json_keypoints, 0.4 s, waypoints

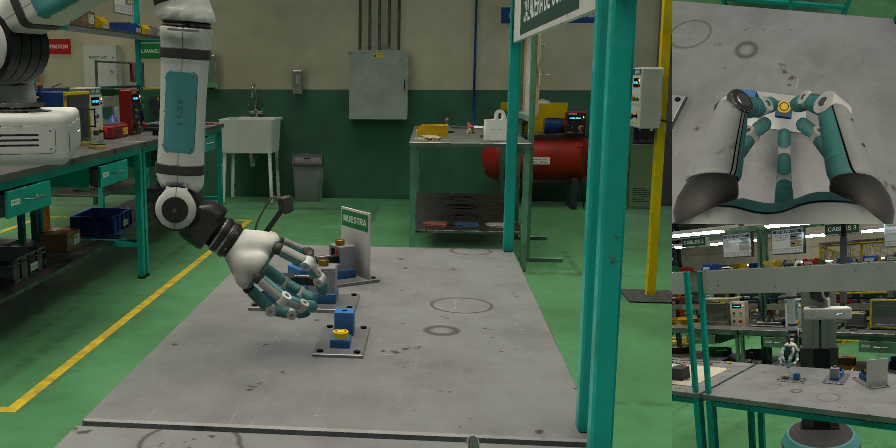R 532 -216 88, 80 -15 -58, -57 -49 -66, 34, tips 0 -25 146, 24 -8 147, 14 20 146, -15 21 147, -24 -8 147. Base. Camera 271 -1559 432, 22 96 -16, 98 -22 0
{"arm": {"points": [435.7, -198.2, 157.3, 547.3, -202.6, 105.7, 516.5, -229.2, 69.8], "thumb": [0.0, -25.2, 146.4], "index": [24.3, -7.7, 146.5], "middle": [14.4, 20.1, 146.4], "ring": [-14.7, 20.7, 146.6], "little": [-23.8, -8.2, 147.1]}, "base": [0.0, 0.0, 0.000]}

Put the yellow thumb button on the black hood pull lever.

{"arm": {"points": [439.7, -200.4, 142.8, 552.1, -205.2, 92.9, 521.8, -231.8, 56.7], "thumb": [0.0, -25.3, 146.4], "index": [24.6, -8.0, 147.0], "middle": [14.1, 19.5, 146.4], "ring": [-14.4, 20.5, 146.5], "little": [-24.5, -8.0, 147.0]}, "base": [0.1, 0.0, 0.000]}
